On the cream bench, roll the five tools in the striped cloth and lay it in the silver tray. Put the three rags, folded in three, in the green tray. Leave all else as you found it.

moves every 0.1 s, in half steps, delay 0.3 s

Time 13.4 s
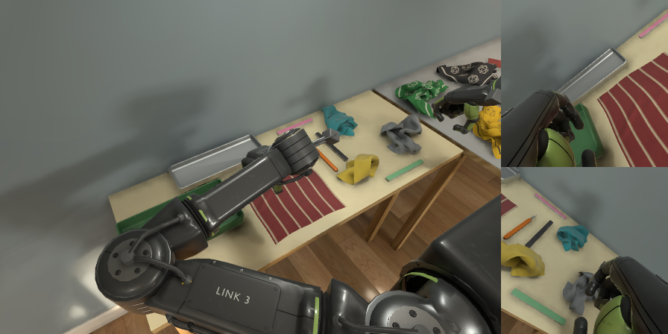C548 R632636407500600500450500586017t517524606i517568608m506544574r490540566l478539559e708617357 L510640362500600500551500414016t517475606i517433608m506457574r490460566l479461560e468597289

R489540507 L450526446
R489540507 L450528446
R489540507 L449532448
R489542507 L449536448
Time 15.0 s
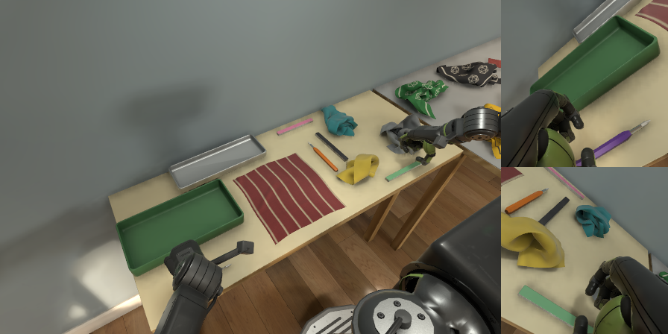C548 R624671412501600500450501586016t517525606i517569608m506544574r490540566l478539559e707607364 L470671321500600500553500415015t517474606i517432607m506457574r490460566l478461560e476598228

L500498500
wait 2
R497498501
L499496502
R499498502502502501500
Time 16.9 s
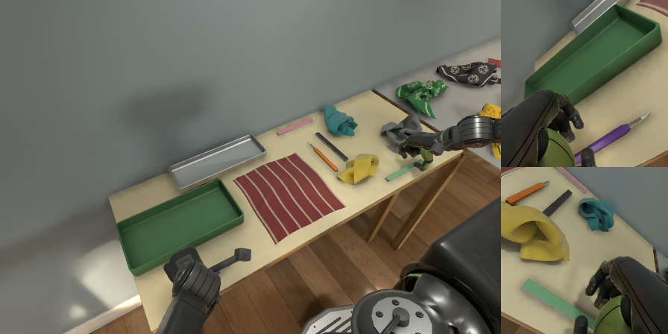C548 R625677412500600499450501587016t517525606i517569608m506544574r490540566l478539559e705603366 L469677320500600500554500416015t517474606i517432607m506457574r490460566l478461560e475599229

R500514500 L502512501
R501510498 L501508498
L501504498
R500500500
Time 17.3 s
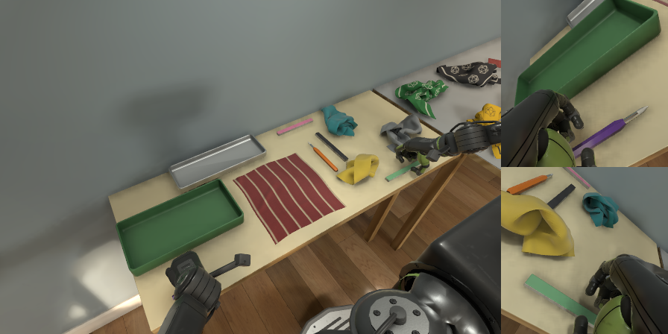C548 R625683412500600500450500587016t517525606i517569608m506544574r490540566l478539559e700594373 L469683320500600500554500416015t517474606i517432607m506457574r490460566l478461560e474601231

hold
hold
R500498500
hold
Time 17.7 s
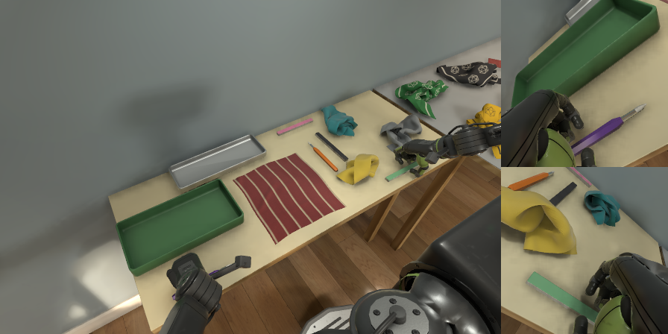C548 R625684412500600500450500587016t517525606i517569608m506544574r490540566l478539559e699593375 L469684320500600500554500416015t517474606i517432607m506457574r490460566l478461560e474601232

L500500500
R500500500
R500502500 L500502500
hold
R500500500 L500502500
R500502500
L500502500
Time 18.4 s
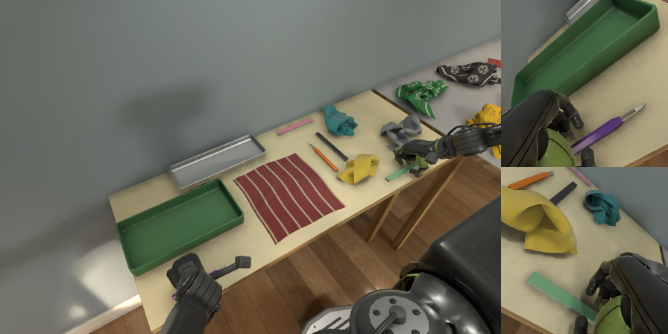C548 R625684412500600500450500587016t517525606i517569608m506544574r490540566l478539559e699593375 L469685320500600500554500416015t517474606i517432607m506457574r490460566l478461560e473601232

R501502498
L500502500
R500502500
L501502498
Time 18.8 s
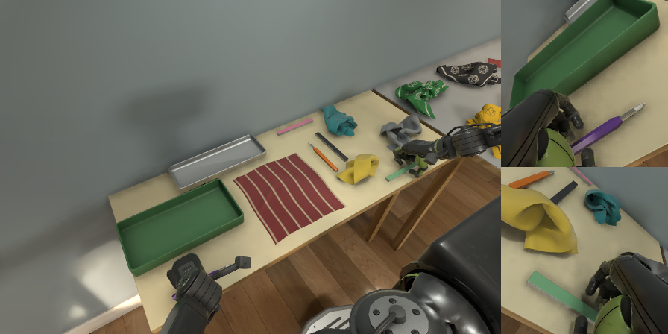C548 R625685412500600500450500587016t517525606i517569608m506544574r490540566l478539559e699593376 L469685320500600500554500416015t517474606i517432607m506457574r490460566l478461560e473601232

R500502500
L500500500
hold
hold
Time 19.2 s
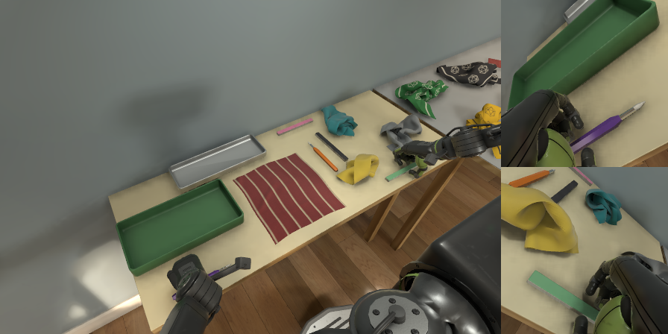C548 R625686412500600500450500587016t517525606i517569608m506544574r490540566l478539559e698593376 L469686320500600500554500416015t517474606i517432607m506457574r490460566l478461560e473602232

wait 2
R500500500 L500500500
R500502500 L500502500
hold
R500502500 L503502499
L503502499
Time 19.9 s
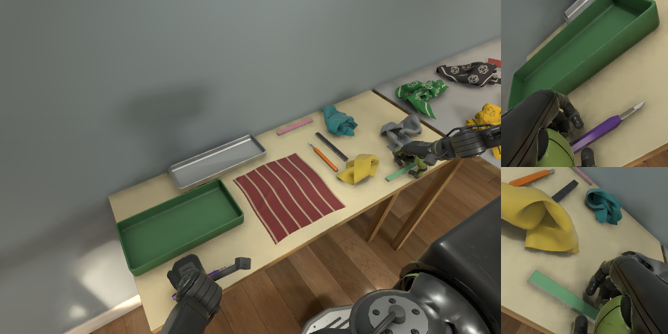C548 R625686412500600500450500587016t517525606i517569608m506544574r490540566l478539559e698593376 L469686320500600500554500416015t517474606i517432607m506457574r490460566l478461560e473602233

R503502499 L500502500
L500502500
R500502500
R500502500 L501502498
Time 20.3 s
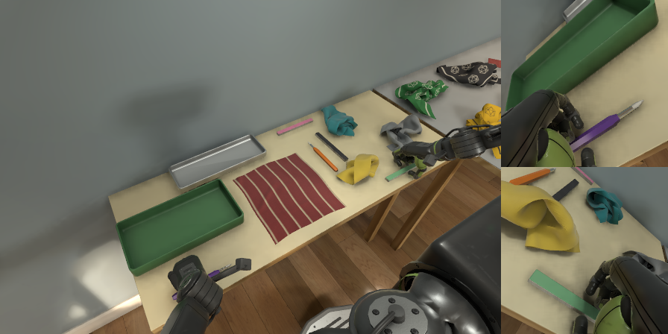C548 R625687412500600500450500587016t517525606i517569608m506544574r490540566l478539559e697593377 L469687320500600500554500416015t517474606i517432607m506457574r490460566l478461560e473602233

R500502500
hold
R500500500 Li499499501
hold
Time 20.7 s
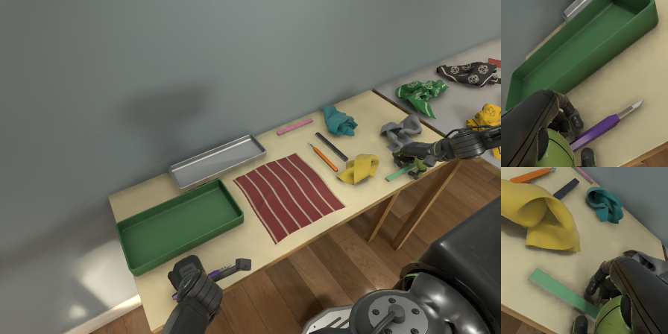C548 R625687412500600500450500587016t517525606i517569608m506544574r490540566l478539559e697593377 L469687320500600500554500416015t517474606i517432607m506457574r490460566l478461560e473602233

hold
Li499499502
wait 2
R500500500
R498502499
R498502499
R500502500
hold
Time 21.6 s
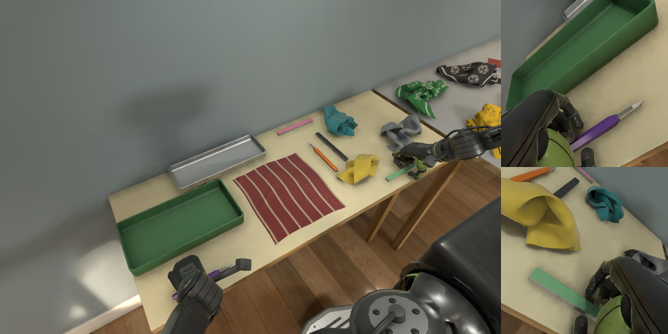C548 R625688412500600500450500587016t517525606i517569608m506544574r490540566l478539559e697593377 L469687320500600500554500416015t517474606i517432608m506457574r490460566l478461560e473602233

R500502500
hold
hold
Ri499501501
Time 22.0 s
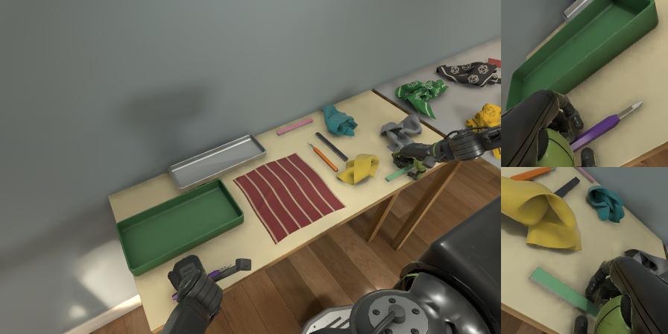C548 R625688412500600500450500587016t517525606i517569607m506544574r490540566l478539559e696593378 L469687320500600500554500416015t517474606i517432608m506457574r490460566l478461560e473602233

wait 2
Rt500505500i500496501 Lt500495500i500505500
hold
R501502498t501504500 L500502500i501505500
Ri501495500 Li501505500
Rt500501500 L501500498
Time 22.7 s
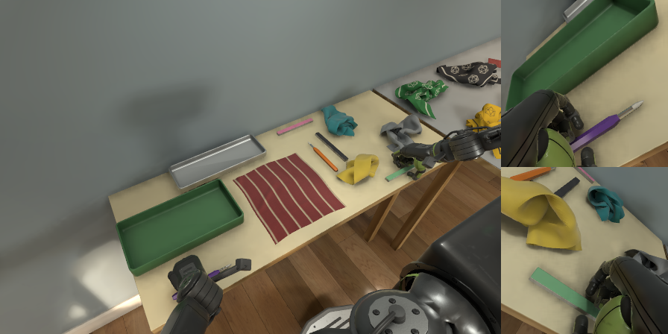C548 R625688412499600500450500587013t517527606i517567607m506544574r490540566l478539559e696593378 L469687320500600500554500416012t517472606i517434608m506457574r490460566l478461560e473602233

Rt500497500i501496500 Lt500498500i500504501
Ri500496501 Lt500497500i500504501
Ri500496501 Li500504500
Ri500496501 Lt501500500i500501500
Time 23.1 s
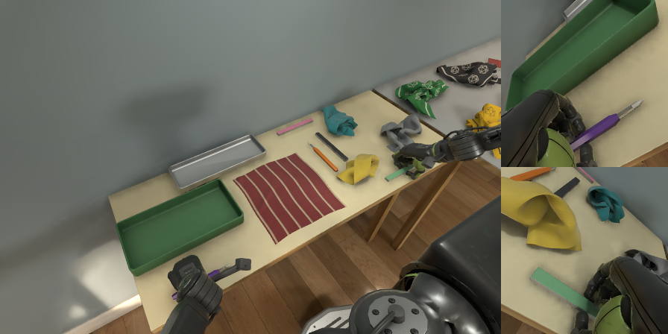C548 R625688412499600500450500587008t517530606i518562607m506544574r490540566l478539559e696593378 L469687320500600500554500416006t517469606i518440607m506457574r490460566l478461560e473602233

R503502499i501495500 Lt501499499i500502499m500500499r500500499l501500499
Lt501497498i501503498m500500497r500500497l501500497
Ri500495500
Rt500501500i499500500 Lt500497499i501504499m500500497r500500497l501500497
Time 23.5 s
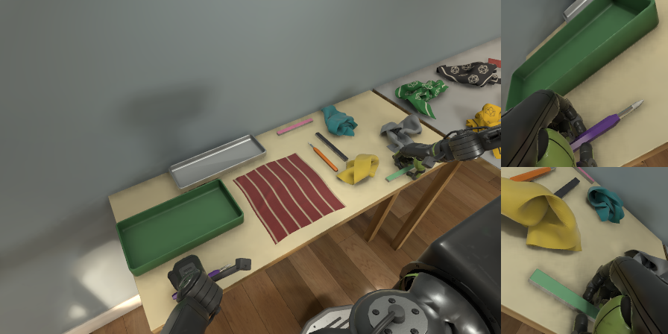C548 R625688412499600500450500587009t517527606i518558608m506544574r490540566l478539559e696593378 L469687320500600500554500416004t517468607i518441608m506457574r490460566l478461560e473602233

Rt500504499i500498499m500500498r500500498l501500499 Lm500500497r500500497l500500498
R503500499t500505499m500500497r500500497l501500497 Lm500500497r500500497l500500498
R503500499i500497499m500500497r500500497 Lm500500497r500500497l500500498
Rm500500497r500500497l501500497 L500502500
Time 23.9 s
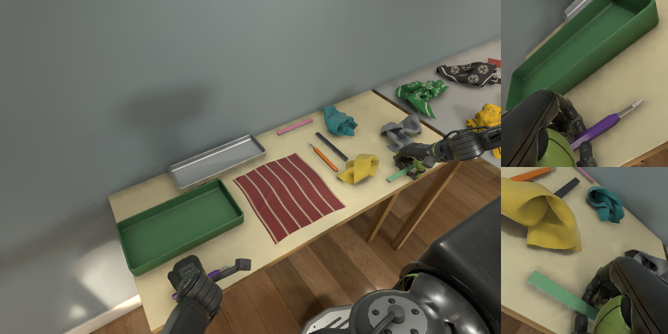C548 R625688412499600500450500587007t517527606i519556607m506544574r490540566l478539559e696593378 L469687320500600500554500416002t518467606i519442607m506457571r490460563l479461556e473602233

R500502500m500500497r500500497l500500498 Lm500500497r500499498l500499498
Ri501495498m500500497r500500497l500500498
hold
Rm500500497r500501497l500501498 Lm500499499r499499499l500499499
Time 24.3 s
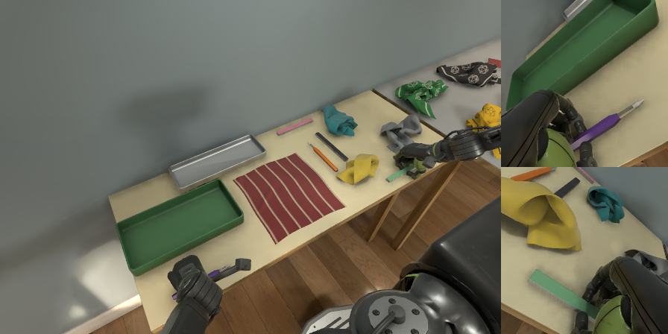C548 R625688412500600500450500587005t518530607i518557608m506544570r490540562l479539556e696593378 L469687320500600500554500416002t518466606i519442608m506457567r490460560l479461554e473602233

hold
hold
R502496501m500501498r499501499l500501499 L500494500
R503488499e504490495 L500486500
R500480500 L500480500
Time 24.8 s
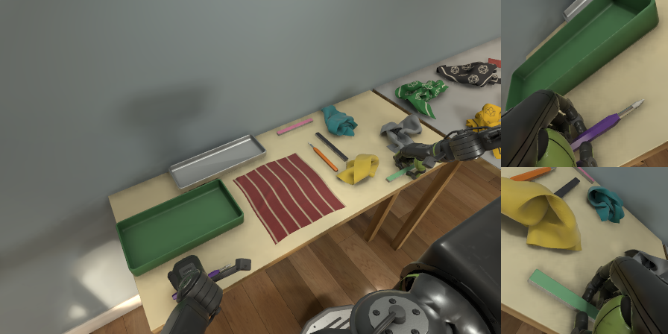C548 R625688412500600500450500587006t518530607i519557608m506544567r490541559l479540553e696593378 L469687320500600500554500416002t518466606i519442608m506456565r490459558l478459552e473602233

R498478499 L500478500
R501480498 L500478500
R503482499 L500480500
hold
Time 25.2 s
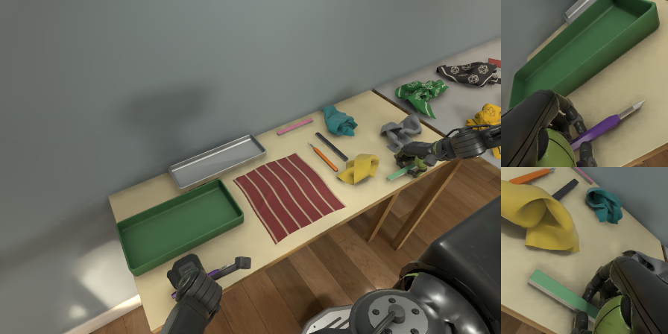C548 R625686412500600500450500587006t518530607i519557608m506545565r490542558l478541552e697591377 L469685320500600500554500416003t517466606i519442608m506456565r490459558l478459552e474601232

R500496500
hold
hold
R499486497 L502498501
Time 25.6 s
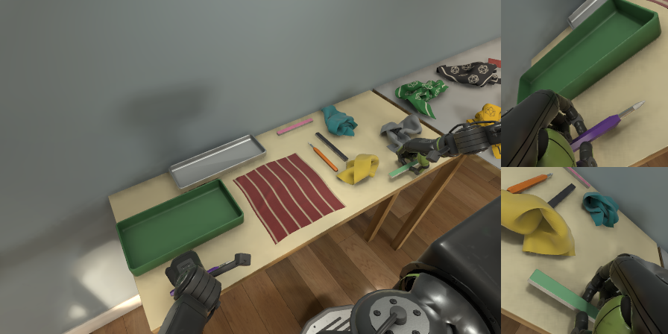C548 R625683412499600500450500587006t518530607i519557608m506545565r490542558l478541552e699591375 L469681320500600500554500416003t517466606i519442608m506456565r490459558l478459552e474600231

R499472497 L502496501
R498460499 L500494500
R498450499 L500492500
R493446496501500498500 L500492500
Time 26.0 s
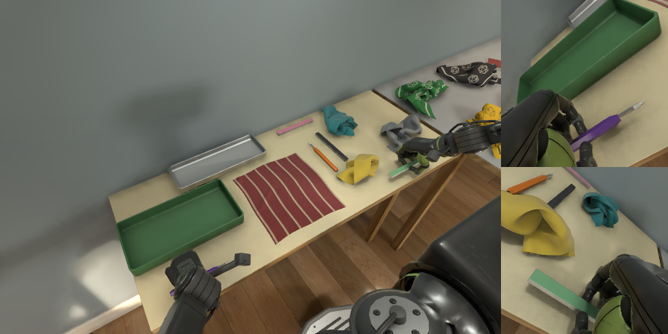C548 R625682412500600500450500587006t518530607i519557608m506545565r490542558l478541552e700591374 L469681320500600500554500416003t517466606i519442608m506456565r490459558l478459552e474600231

R487448494 L500492500
R474456488e480460510 L501490503
R459464483498498499500 L501490503
R444472478 L502490501
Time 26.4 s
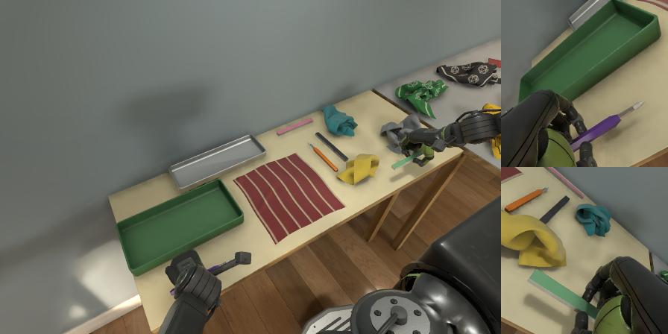C548 R624672411500600500450500587006t518530607i519557608m506545565r490542558l478541552e700584372 L469680320500600500554500416003t517466606i519442608m506456565r490459558l478459552e474600230

R430476476500498500500 L502492501
R424484474 L500492500
R424490474500498500500 L500492500
R428494475 L500490500
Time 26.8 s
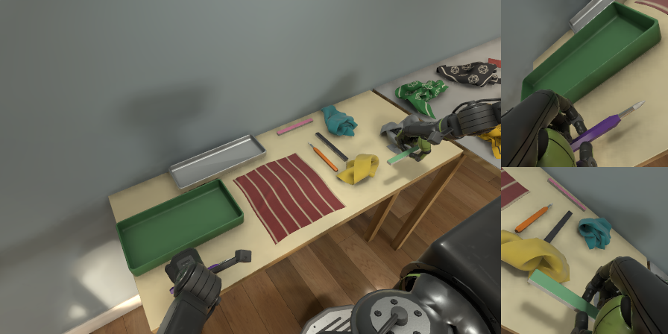C548 R617664409500600500450500586006t518530607i519557608m506545565r490542558l478541552e694577377 L469679321500600500554500416003t517466606i519442608m506456565r490459558l478459552e474600230

R432496476 L502490501
R433500479 L502490501
R433500481 L502490501
R431500480 L503490499
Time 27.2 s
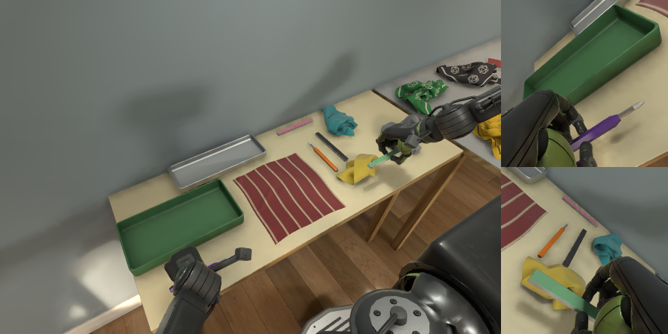C548 R599661402501600500449501586006t518530607i519557608m506545565r490542558l478541552e675570389 L469677321500600500554500416003t517466606i519442608m506456565r490459558l478459552e475599229

R431500480501498503500 L504490499
R431502480 L504490501
R431502480e430520516 L504490501
R445502483e459542518 L502490501
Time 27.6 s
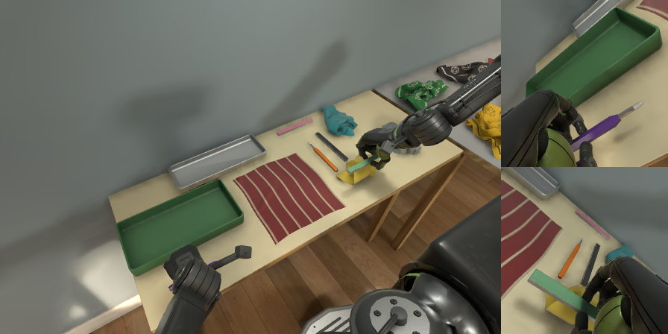C548 R583661398501600500449501586006t518530607i519557608m506545565r490542558l478541552e655567395 L469675321500600500554500416003t517466606i519442608m506456565r490459558l478459552e475599229

R473500492e486532512 L504490501
R496498499499500502500
hold
hold
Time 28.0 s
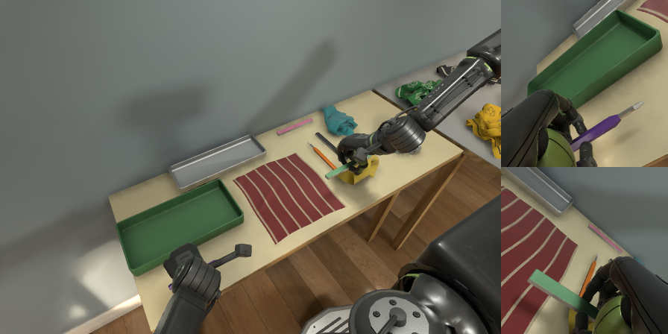C548 R570662394500600500448500586006t518530607i519557608m506545565r490542558l478541552e640572399 L469674321500600500554500416003t517466606i519442608m506456565r490459558l478459552e475599229

L501498498
hold
hold
R504498499 L504496499
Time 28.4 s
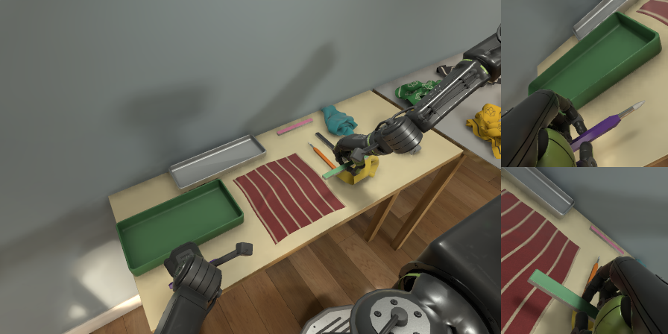C548 R568662394500600500448500586006t518530607i519557608m506545565r490542558l478541552e640573399 L470673321500600500554500416003t517466606i519442608m506456565r490459558l478459552e475599229

R506498500
hold
L503496499
hold
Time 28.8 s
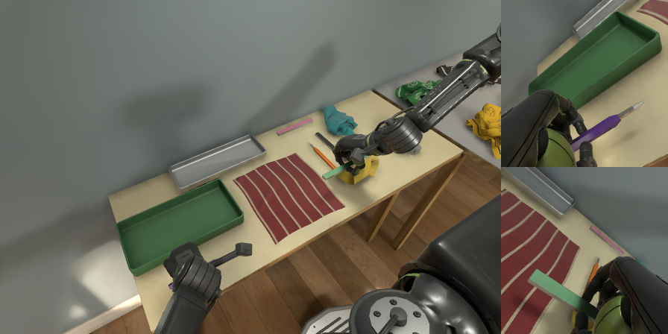C548 R568662394500600500448500586006t518530607i519557608m506545565r490542558l478541552e640573399 L470673321500600500554500416003t517466606i519442608m506456565r490459558l478459552e475599228

hold
R513492504t499501499i501495497r500501499
R526486510
R541480517
R552474523
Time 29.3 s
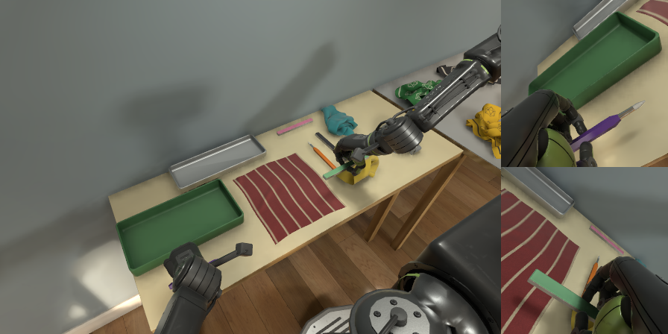C548 R568662394500600500448500586006t518530607i519557608m506545565r490542558l478541552e641573399 L470673321500600500554500416003t517466606i519442608m506456565r490459558l478459552e475599228

R564466529
R573462534501500498500e595478465
R579460535e596474455
R579460535
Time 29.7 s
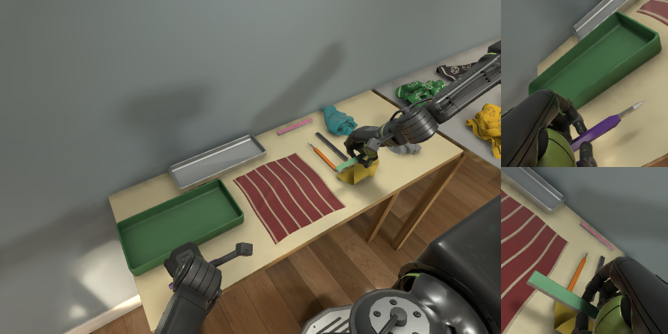C548 R576658397500600500448500586006t517530607i519557608m506545565r490542557l478541552e652571397 L470673321500600500554500416003t517466606i519442608m506456565r490459558l478459552e475599228

R579460535
R577462535498502499500
R568466530
R554472523
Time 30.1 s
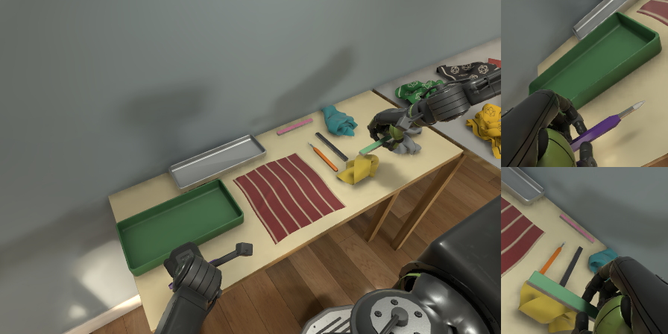C548 R594649406500600500448500586006t517530607i519557608m506545565r490542557l478541552e674567388 L470673321500600500554500416003t517466606i519442608m506456565r490459558l478459552e475598228

R540478519
R527484513501498498500
R515492507
hold
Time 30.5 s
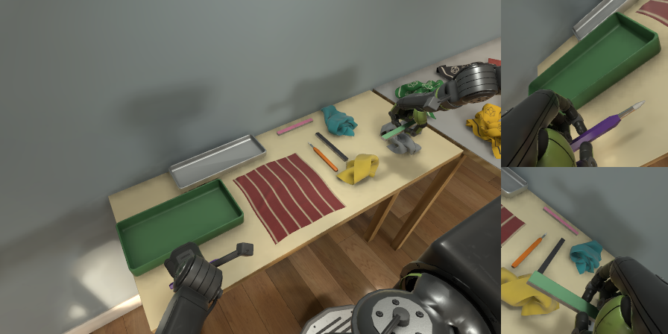C548 R608642412500600500449500586006t517530607i519557608m506545565r490542557l478541552e693575377 L470673321500600500554500416003t517466606i519442608m506456565r490459558l478459552e475598228

hold
hold
hold
hold
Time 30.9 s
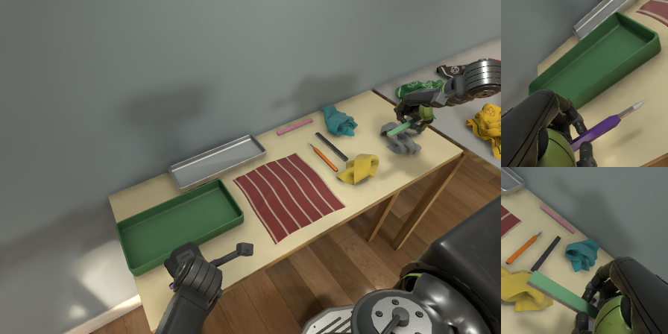C548 R610641414500600500448500586006t517530607i519557608m506545565r490542557l478541552e697579375 L470673321500600500554500416003t517466606i519442608m506456565r490459558l478459552e475598228

R500498500
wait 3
R502498501500502500500
R506498502
R507496504500502500500
R511498506500504500500e506498494
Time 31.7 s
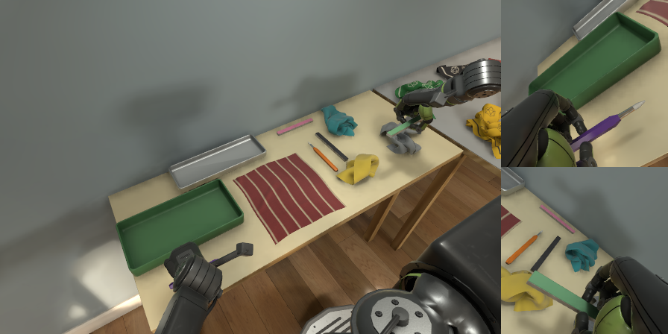C548 R610641414500600500449500586006t517530607i519557608m506545565r490542557l478541552e696579375 L470673321500600500554500416003t517466606i519442608m506456565r490459558l478459552e475598228

R515498505500504500500e505498491
R517496505500504500500e510500488
R519496506500506500500e510502488
R519496506500508500500e510502488
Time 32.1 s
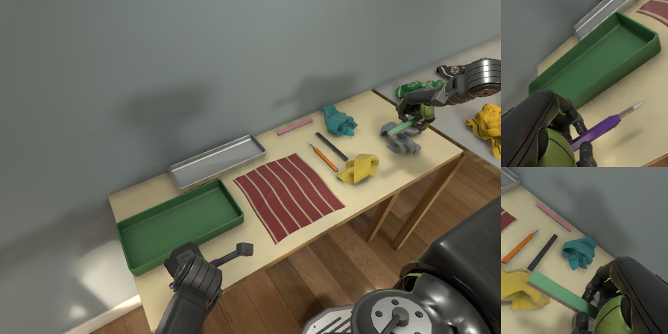C548 R612640415500600500451500587006t517530607i519557608m506545565r490542557l478541552e697579374 L470673321500600500554500416003t517466606i519442608m506456565r490459558l478459552e475598228

R521498507500508500500e512504487
R523498507500508500500e511502487
R525498506500508500500e513508485
R527500506500510500500e517530486
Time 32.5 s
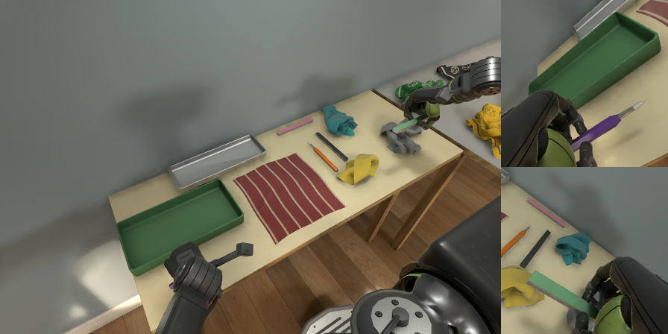C548 R616640416500600500455500589006t517530607i519557608m506545565r490542557l478541552e699580371 L470673321500600500554500416003t517466606i519442608m506456565r490459558l478459552e475599228

R522502505501508498500e516566497
R514504502501506498500
R508504500e506560502
R504502499e504536501
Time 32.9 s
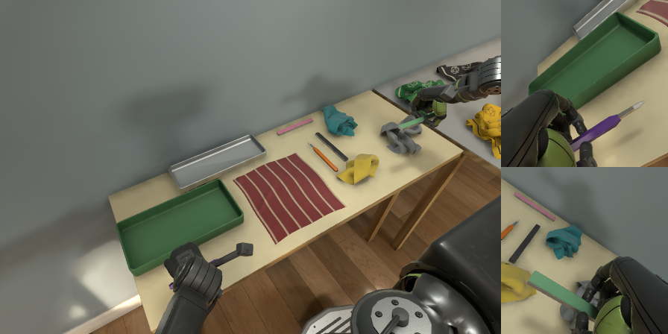C548 R621640418500600500460500592006t517530607i519557608m506545565r490542557l478541552e703583368 L470673321500600500554500416003t517466606i519442608m506456565r490459558l478459552e475598228

R503502499500502500500e501512498 Le501504498
R503502499e501502498 Le500498500
R501502498e500504500 Le500494500
R499506497e499510504
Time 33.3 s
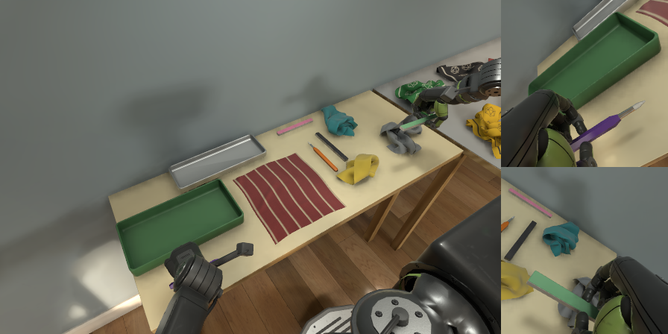C548 R623641418500600500463500593006t517530607i519557608m506545565r490542557l478541552e704596369 L470673321500600500554500416003t517466606i519442608m506456565r490459558l478459552e475599228

R494506498e496512505 Le500502500
R490506497e495512509 Le500504500
R484502497500498500500e492510512 Le500504500
R482504497500496500500
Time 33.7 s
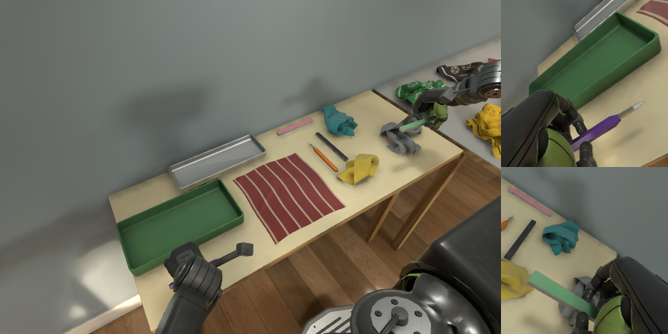C548 R623642418500600500464500593006t517530607i519557608m506545565r490542557l478541552e704597369 L470673321500600500554500416003t517466606i519442608m506456565r490459558l478459552e475598228

R480502496500494500500
R482502497500494500500e491510514
R480500498500494500500e490496512 Le500502500
R480498498499494502500e491494514
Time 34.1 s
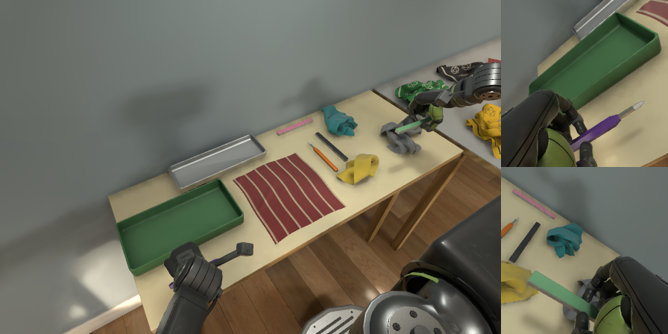C548 R619643417500600500462500592006t517530607i519557608m506545565r490542557l478541552e702600371 L470673321500600500554500416003t517466606i519442608m506456565r490459558l478459552e476599228

R482496497499494502500e492496512 Le503500497
R484496497500492500500e492496512 Le501500498
R484494499500492500500e492494512 Le501500498
R486496498500494500500e493494510 Le501500498
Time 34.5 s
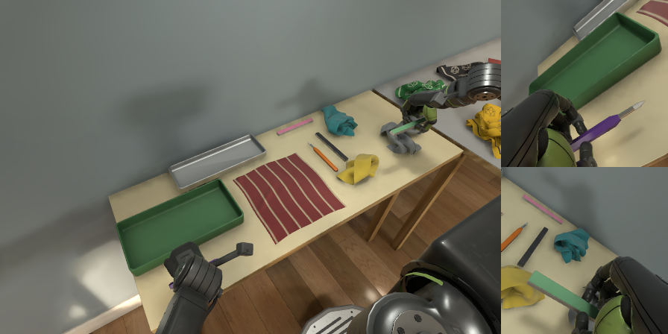C548 R615643417500600500458500591006t517530607i519557608m506545565r490542557l478541552e700600374 L470672321500600500554500416003t517466606i519442608m506456565r490459558l478459552e476599228

R488494498500496500500e495492509 Le501500498
R490494499500496500500e496492507 Le501500498
R492494500500496500500e496492505 Le501500498
R494494500500496500500e498492506 Le501500498
